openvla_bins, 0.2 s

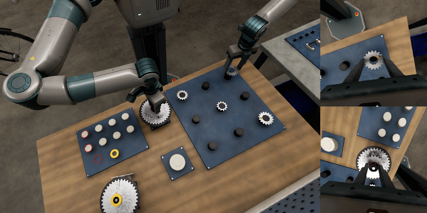R -26 3 741, 6 43 90, -56 -73 39, 39. L 390 -203 875, 5 43 90, 97 -25 6, 73. Base. Camera 799, -6 -43 -90

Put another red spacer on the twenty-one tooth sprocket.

129 130 130 128 128 128 100 128 128 128 128 128 128 126 128 128 128
